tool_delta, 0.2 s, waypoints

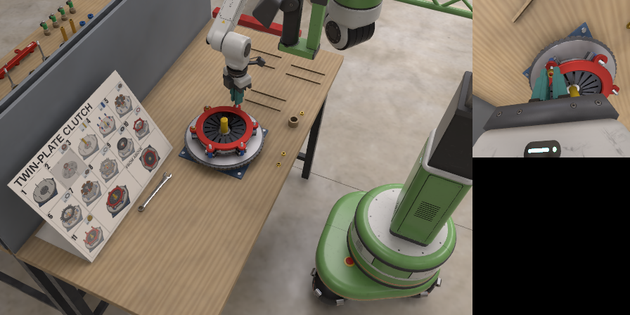R 4 1123 1141, 0 100 0, 61 0 -79, 12. Base. Camera 1250, 0 79 62, 100 0 0

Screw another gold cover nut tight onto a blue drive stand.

R500500505500500500488 B500500500
